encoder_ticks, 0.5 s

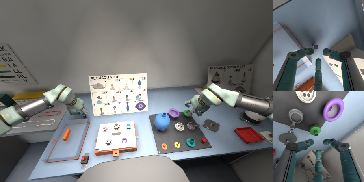R joints 77 75 -84 125 -155 95 -157, 475 -417 146, 46 -21 -87, 89 8 45, 31, tips 0 -24 147, 20 12 146, -20 12 147. L joints 72 50 -79 95 -143 90 18, 585 308 81, 32 2 -95, 95 -4 32, 30, tips 0 23 146, 20 -11 146, -19 -11 146. Torso joints 377. Base. Camera 110 -11 616, 77 -10 -63, -12 -99 0
2928,2898,1092,3468,287,3133,267,31,0,-24,147,20,12,146,-20,12,147,2870,2615,1147,3132,426,3075,2251,30,0,23,146,20,-11,146,-19,-11,146,377,0,0,2048

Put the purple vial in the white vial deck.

2928,2898,1092,3469,287,3133,267,31,0,-24,147,21,12,146,-20,11,147,2872,2589,1147,3034,485,3079,2184,30,0,23,146,19,-11,146,-20,-12,146,377,0,0,2048
